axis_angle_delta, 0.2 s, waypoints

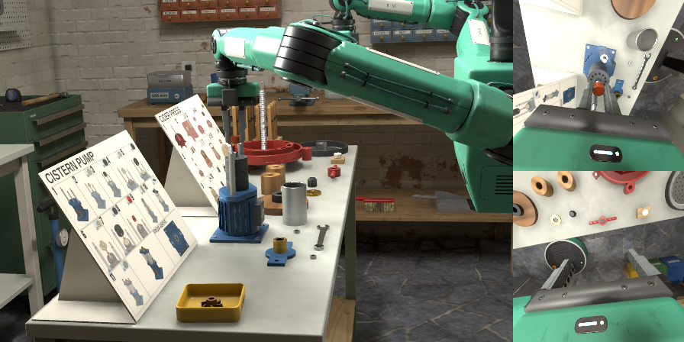R 432 -546 321, 0 0 -100, 0 -100 0, 110. L 642 19 234, 0 0 -100, -100 -1 0, 21. Base. Camera 294 1576 521, 19 -96 -23, -98 -18 -4

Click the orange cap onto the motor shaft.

right position: 0.0 0.1 0.1; rotation: -0.94 -0.33 -0.09 0.1
left position: 0.0 0.1 -0.7; rotation: -0.93 -0.32 -0.18 0.2; gripper: 0.0
base: 0.0 0.0 0.0
